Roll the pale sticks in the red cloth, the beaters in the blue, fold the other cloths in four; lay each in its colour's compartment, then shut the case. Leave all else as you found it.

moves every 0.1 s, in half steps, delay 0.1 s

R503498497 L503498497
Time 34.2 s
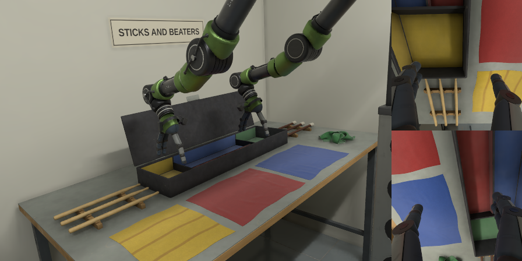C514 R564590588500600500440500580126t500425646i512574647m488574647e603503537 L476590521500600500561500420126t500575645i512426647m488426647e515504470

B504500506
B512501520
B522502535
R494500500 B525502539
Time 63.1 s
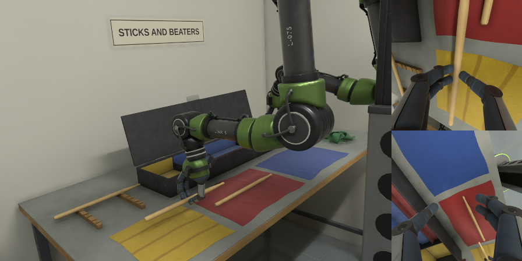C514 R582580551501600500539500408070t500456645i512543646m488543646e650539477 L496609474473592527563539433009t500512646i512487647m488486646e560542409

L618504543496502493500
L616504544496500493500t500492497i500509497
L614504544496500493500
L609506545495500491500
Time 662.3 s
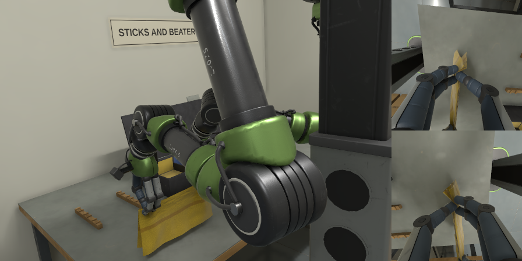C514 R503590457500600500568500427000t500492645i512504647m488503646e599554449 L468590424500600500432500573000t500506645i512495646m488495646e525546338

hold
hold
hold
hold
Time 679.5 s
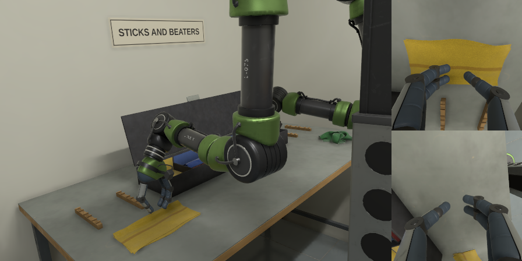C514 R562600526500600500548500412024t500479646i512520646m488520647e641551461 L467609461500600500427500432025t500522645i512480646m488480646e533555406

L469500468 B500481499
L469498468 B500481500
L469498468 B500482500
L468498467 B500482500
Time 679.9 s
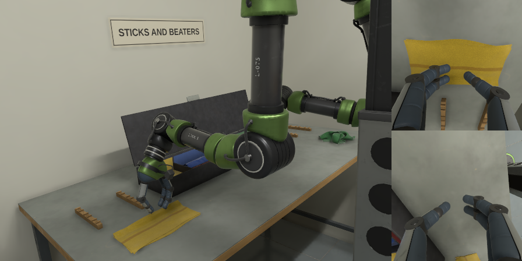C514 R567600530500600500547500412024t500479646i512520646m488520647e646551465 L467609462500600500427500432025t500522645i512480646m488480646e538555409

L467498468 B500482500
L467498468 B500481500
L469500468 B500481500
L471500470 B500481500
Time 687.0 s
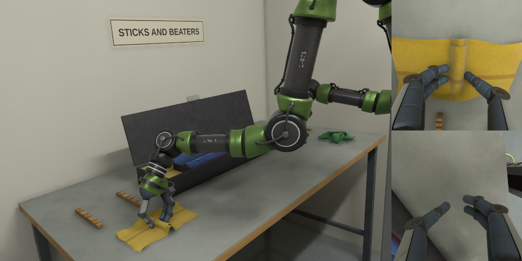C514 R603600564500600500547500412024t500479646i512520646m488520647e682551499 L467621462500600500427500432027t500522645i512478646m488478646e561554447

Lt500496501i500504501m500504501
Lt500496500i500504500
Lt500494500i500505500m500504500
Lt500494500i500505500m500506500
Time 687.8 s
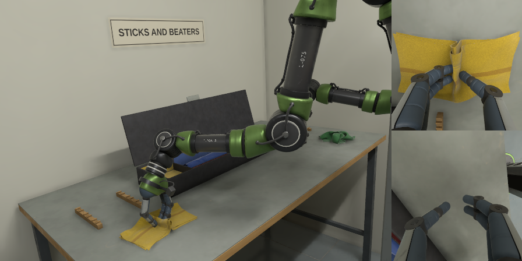C514 R603600564500600500547500412024t500479646i512520646m488520647e682551499 L467621462500600500427500432008t500512646i512487647m488486647e561554447

Lt500499500i500506500m500506500
Li500507499m500507499
Li500507499m500508499
Lt500499499i500507499m500508499
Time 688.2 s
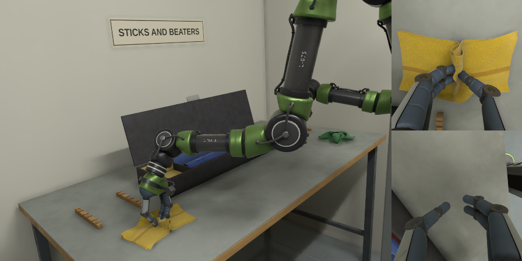C514 R603600564500600500547500412024t500479646i512520646m488520647e682551499 L467621462500600500427500432003t500511646i512491648m488490648e561554447

Li500507499m500507499
Lt500493497i500505497m500505497
Lt500482491i500513493m500513493
Lt500472484i500520488m500521488
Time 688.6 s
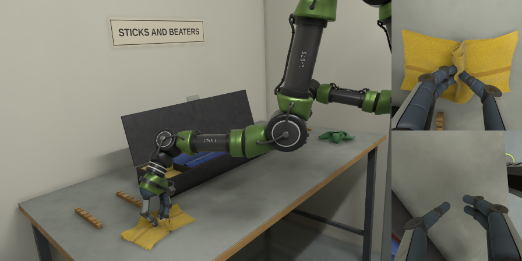C514 R603600564500600500547500412024t500479646i512520646m488520647e682551499 L467621462500600500427500432000t500511646i512495647m488494647e561554447

Lt500470482i500523487m500523487
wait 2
L501500499
L501494499
L501488499
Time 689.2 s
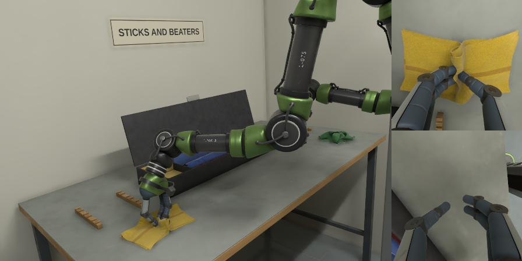C514 R603600564500600500547500412024t500479646i512520646m488520647e682551499 L467621462500600500427500432000t500509645i512495647m488495646e561554447

L503480497
L504476499
L501472499
L503474500
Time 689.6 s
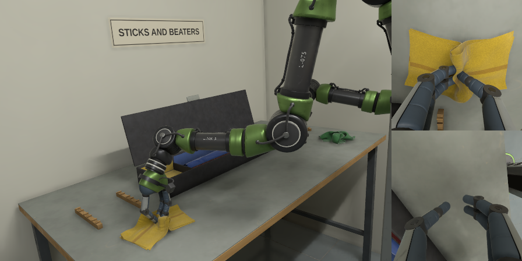C514 R603600564500600500547500412024t500479646i512520646m488520647e682551499 L467618462500600500427500432000t500509645i512495647m488495646e561554447

L501474499
L501476499
L501474499
L501478499
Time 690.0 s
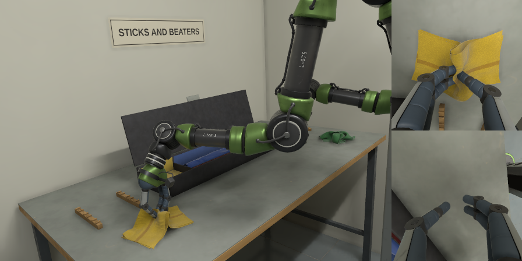C514 R603600564500600500547500412024t500479646i512520646m488520647e682551499 L467614462500600500427500432000t500509644i512495647m488495646e561554446

L503482500
hold
hold
L501498499
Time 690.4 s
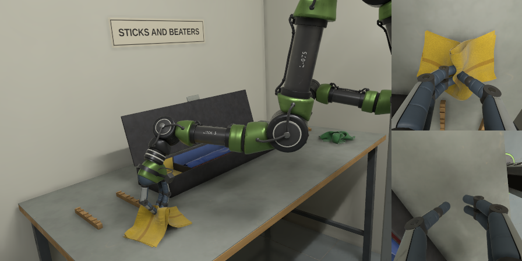C514 R603600564500600500547500412024t500479646i512520646m488520647e682550499 L467612462500600500427500432000t500509644i512495647m488495646e562554446

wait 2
L501492499
L501486499
L501476499
L503470500
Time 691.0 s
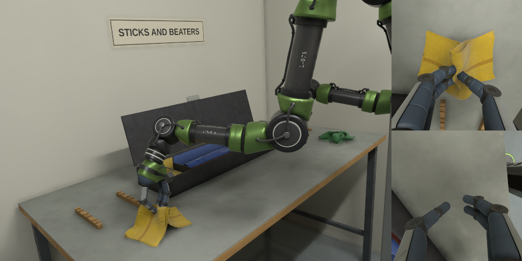C514 R603600564500600500547500412024t500479646i512520646m488520647e682550499 L467610462500600500427500432000t500509644i512495647m488495646e561554446

L503466500
L503466500
L501464499
L501464499
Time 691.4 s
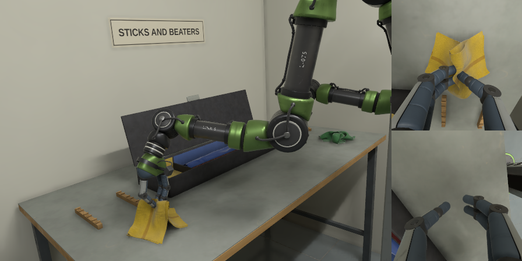C514 R603600564500600500547500412024t500479646i512520646m488520647e682550499 L467605462500600500427500432000t500509644i512495647m488495646e561554446

L501464499
L500464500
L501464499
L501464499
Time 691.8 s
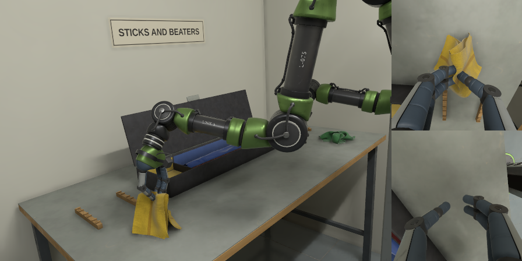C514 R603600564500600500547500412024t500479646i512520646m488520647e682550499 L467599462500600500427500432000t500509644i512495647m488495646e561554447

L501464499
L500464500
L500462500
L503464500
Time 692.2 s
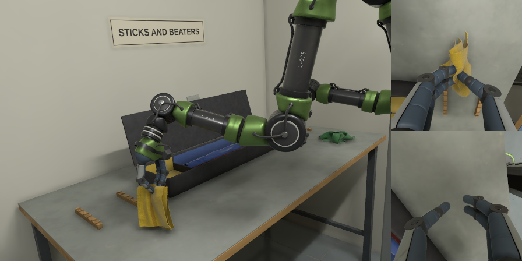C514 R603600564500600500547500412024t500479646i512520646m488520647e682550499 L467594462500600500427500432000t500509644i512495647m488495646e560554447

L503470500
L503478500
L501486499
hold
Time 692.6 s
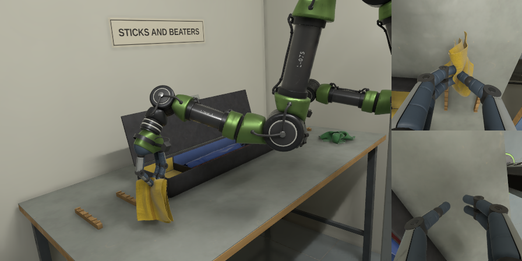C514 R603600564500600500547500412024t500479646i512520646m488520647e682550499 L467589462500600500427500432000t500509644i512495647m488495646e559554447

hold
hold
hold
hold
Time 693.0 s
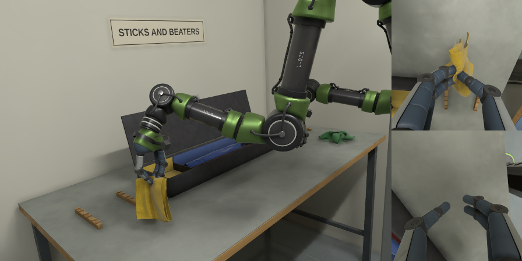C514 R603600564500600500547500412024t500479646i512520646m488520647e682550499 L467588462500600500427500432000t500509644i512495647m488495646e559554447

hold
hold
hold
hold
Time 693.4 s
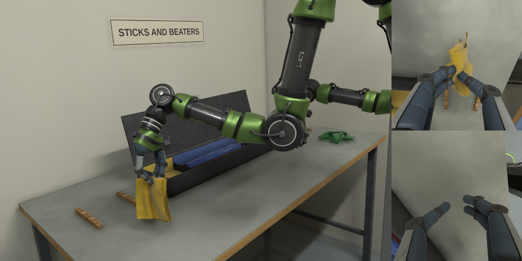C514 R603600564500600500547500412024t500479646i512520646m488520647e682550499 L467588462500600500427500432000t500509644i512495647m488495646e559554447

hold
hold
hold
hold
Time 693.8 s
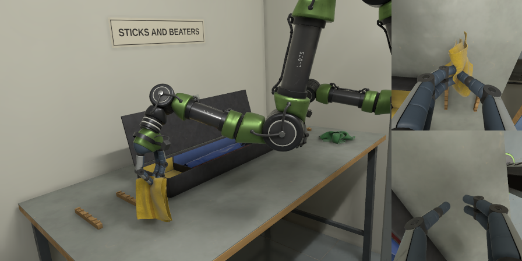C514 R603600564500600500547500412024t500479646i512520646m488520647e682550499 L467588462500600500427500432000t500509644i512495647m488495646e559554447

hold
hold
hold
hold
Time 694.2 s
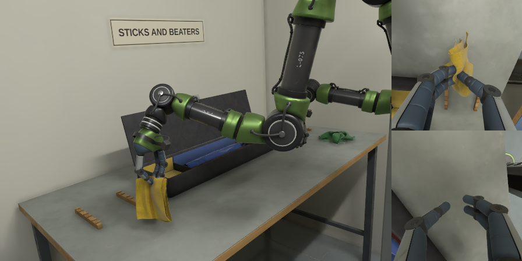C514 R603600564500600500547500412024t500479646i512520646m488520647e682550499 L467588462500600500427500432000t500509644i512495647m488495646e559554447

hold
hold
L501490507
L503482516
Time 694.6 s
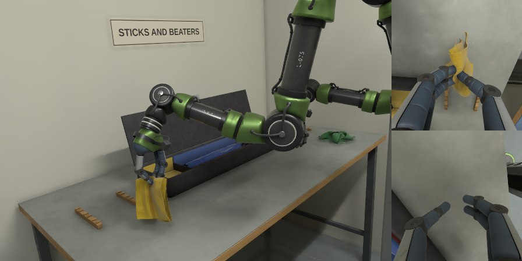C514 R603600564500600500547500412024t500479646i512520646m488520647e682550499 L467588462500600500427500432000t500509644i512495647m488495646e559554447

L504470529
L505462539
L503456546
L503454546
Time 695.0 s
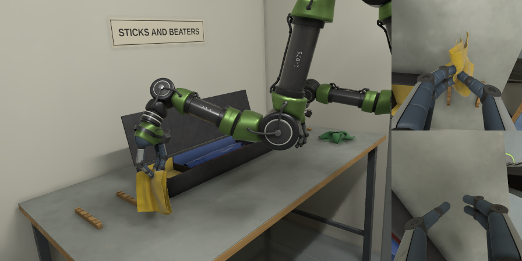C514 R603600564500600500547500412024t500479646i512520646m488520647e682550499 L467582468500600500427500432000t500509644i512495647m488495646e556553450

L503456548
L503458551
L504464555
L503470561
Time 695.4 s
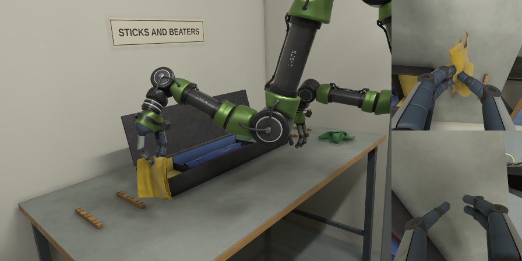C514 R603600564500600500547500412024t500479646i512520646m488520647e682550499 L467575477500600500427500432000t500509644i512495647m488495646e552551453

L503480564
L502484568
L502492568
L501494571
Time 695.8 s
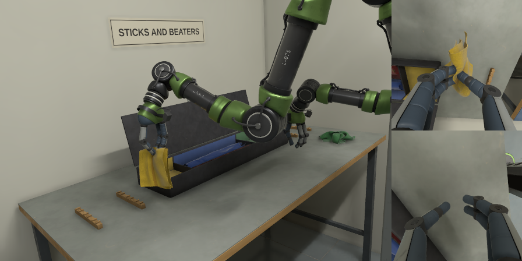C514 R603600564500600500547500412024t500479646i512520646m488520647e682550499 L467573487500600500427500432000t500509644i512495647m488495646e549550457

L501498571
L500498572
L501498571
L499498571
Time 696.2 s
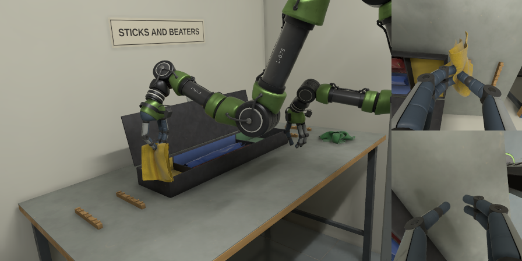C514 R603600564500600500547500412024t500479646i512520646m488520647e682550499 L467572501500600500427500432000t500509644i512495647m488495646e545547465

L500498572
L500498572
L501498571
L500498569
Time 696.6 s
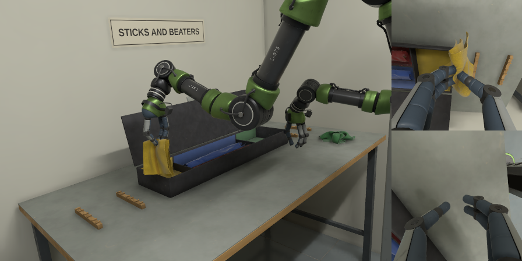C514 R603600564500600500547500412024t500479646i512520646m488520647e682550499 L467572513500600500427500432000t500509644i512495647m488495646e541543472

L499500565
L498502561
L498506552
L496510546
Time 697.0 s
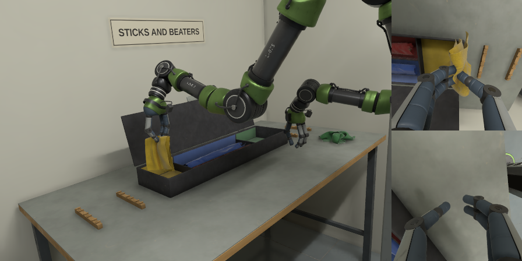C514 R603600564500600500547500412024t500479646i512520646m488520647e682550499 L466573524500600500427500432000t500509644i512495647m488495646e539539478

L495512539
L495514534
L494514529
L494514527
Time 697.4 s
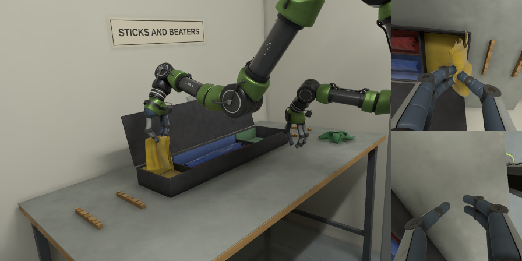C514 R603600564500600500547500412024t500479646i512520646m488520647e682550499 L465576531500600500427500432000t500509644i512495647m488495646e537536482

L493512522
L496510517
L498506510
hold
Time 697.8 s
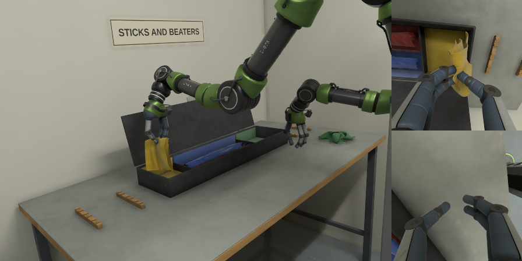C514 R603600564500600500547500412024t500479646i512520646m488520647e682550499 L464578534500600500427500432000t500509644i512495647m488495646e536534484

hold
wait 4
R501494499 L498494494
R501490499 L491488490
R501482499 L484480485
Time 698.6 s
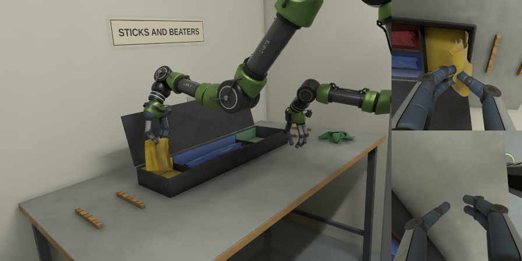C514 R603600564500600500547500412024t500479646i512520646m488520647e682550499 L463578534500600500427500432000t500509644i512495647m488495646e535534484

R501476499 L477474480
R501472499 L474470477
R501472499 L473470476
R501472499 L473472473
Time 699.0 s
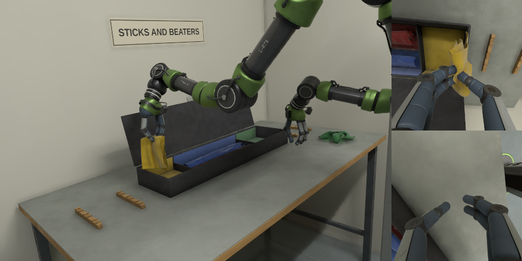C514 R603596564500600500547500412024t500479646i512520646m488520647e682551499 L459573531500600500427500432000t500509644i512495647m488495646e533533484

R501472499 L472476471
R501472499 L469480471
R501472499 L469484471
R501472499 L468486470
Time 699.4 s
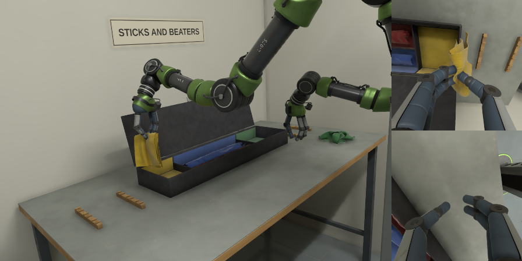C514 R603592564500600500547500412024t500479646i512520646m488520647e682551500 L454570527500600500427500432000t500509644i512495647m488495646e530532482

R501472499 L469486471
R501472499 L468486470
R501474499 L471488470
R501478499 L475490474
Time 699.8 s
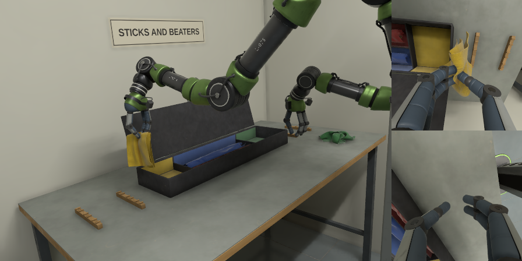C514 R603587564500600500547500412024t500479646i512520646m488520647e681551500 L449568522500600500427500432000t500509644i512495647m488495646e527531481

R501482499 L481492479
R501488499 L489492488
hold
hold
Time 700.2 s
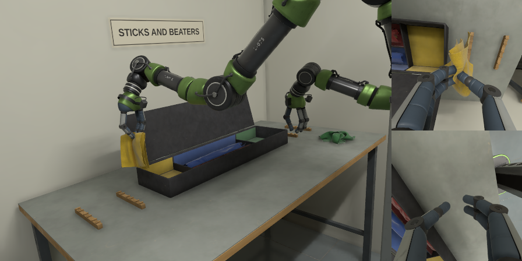C514 R603584564500600500547500412024t500479646i512520646m488520647e680551501 L445567519500600500427500432000t500509644i512495647m488495646e525530480

L501498499
hold
hold
hold
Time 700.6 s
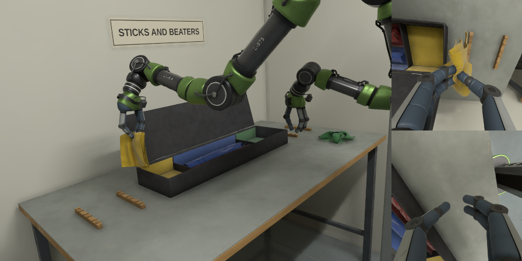C514 R603584564500600500547500412024t500479646i512520646m488520647e680551501 L445567519500600500427500432000t500509644i512495647m488495646e525530480

hold
R501504499 L503502500
R501516499e497518500 L503514500e499514501
R501534499e497536500 L503532500e499532501
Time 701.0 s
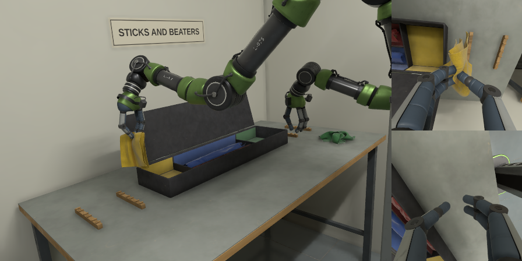C514 R603584564500600500547500412024t500479646i512520646m488520647e680551501 L445567519500600500427500432000t500509644i512495647m488495646e525530480

R501552499e497550500 L501550499e499548501
R501562499e499554499 L501562499e500554500
R501562499e499554499 L501560499e500554500
R501558499e499554499 L503558497e500554500
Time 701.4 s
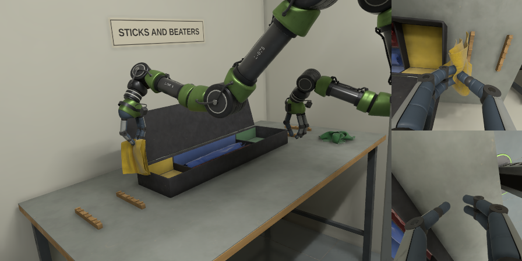C514 R603593564500600500547500412024t500479646i512520646m488520647e680560501 L445576519500600500427500432000t500509644i512495647m488495646e525540480

R501552499e497554500 L503552497e499552501
R503548500e496554501 L501546499e499550501
R503536500e494552502 L501534499e497546503
hold
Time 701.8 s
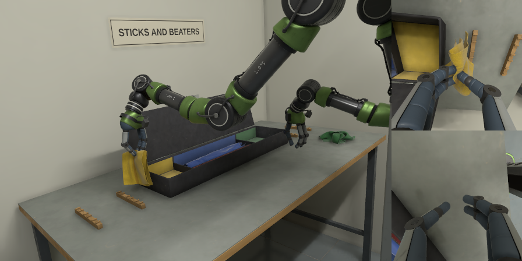C514 R603602564500600500547500412024t500479646i512520646m488520647e680567501 L445584519500600500427500432000t500509644i512495647m488495646e525546480

hold
hold
hold
hold
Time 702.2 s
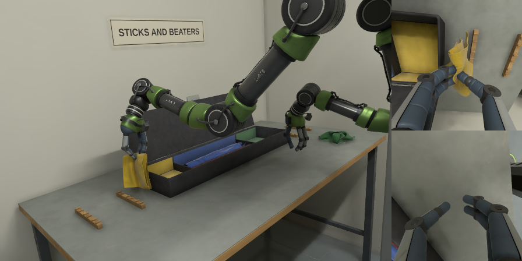C514 R603604564500600500547500412024t500479646i512520646m488520647e680571501 L445586519500600500427500432000t500509644i512495647m488495646e525550480

R501500499
hold
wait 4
L505502503499500501500
L511504506497500503500
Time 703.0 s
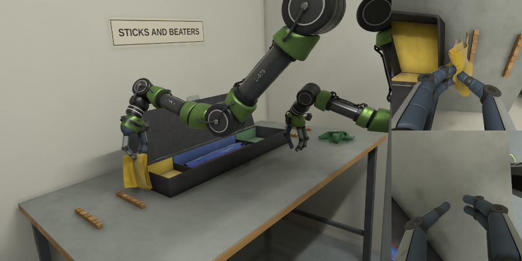C514 R603604564500600500547500412024t500479646i512520646m488520647e680571501 L445586519500600500427500432000t500509644i512495647m488495646e525550480

L518510514495500507500
L522512515492500509500
L526514520491500511500
L524514518491500511500
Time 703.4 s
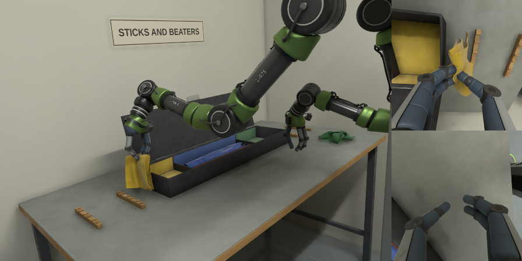C514 R603604564500600500547500412024t500479646i512520646m488520647e680571501 L448589521495600496427494432000t500509644i512495647m488495646e528552481

L524516521492500509500t500473484
L523514520492500509500
L524514521491500508500
L526514520491500508500
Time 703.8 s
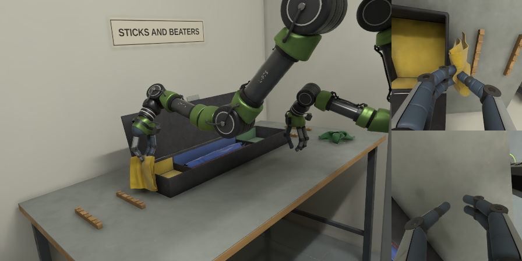C514 R603604564500600500547500412024t500479646i512520646m488520647e680571501 L451591525490599491428487432000t500509644i512495647m488495646e532553483

L526516520491500508500
L524516518492500509500
L523516517494500508500
L522516515494500508500
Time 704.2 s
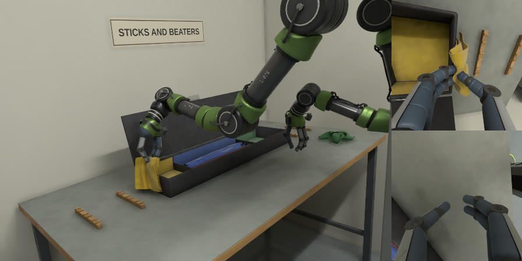C514 R603604564500600500547500412024t500479646i512520646m488520647e680571501 L455594528486598487428480433000t500509644i512495647m488495646e534553485

L520516517493500507500
L522516518494500505500
L522516518494500505500
L520516517495500507500
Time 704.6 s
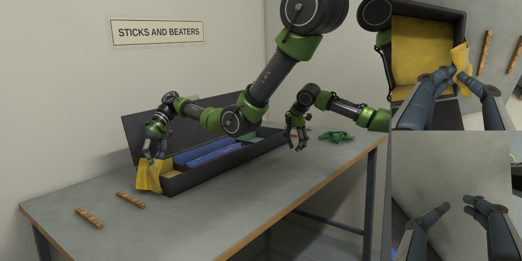C514 R603604564500600500547500412024t500479646i512520646m488520647e680571501 L458597531482597483429475434000t500509644i512495647m488495646e537554487

L520516517495500507500
L520516517495500507500
L520516517494500505500
L522516515494500505500
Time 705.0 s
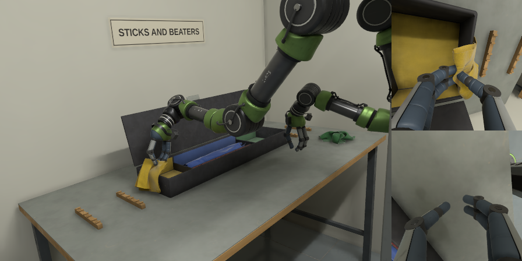C514 R603604564500600500547500412024t500479646i512520646m488520647e680571501 L462600534478595479430470435000t500508644i512495647m488495646e539553489

L522516515494500505500
L522516515497500505500
L520516517497500505500
L520516517497500505500
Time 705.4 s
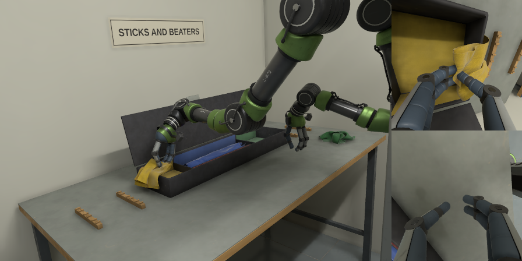C514 R603604564500600500547500412024t500479646i512520646m488520647e680571501 L464603537475594477431466436000t500508644i512495647m488495646e541553491

L519516515496500504500
L519516515496500504500
L519516515496500504500
L519514515
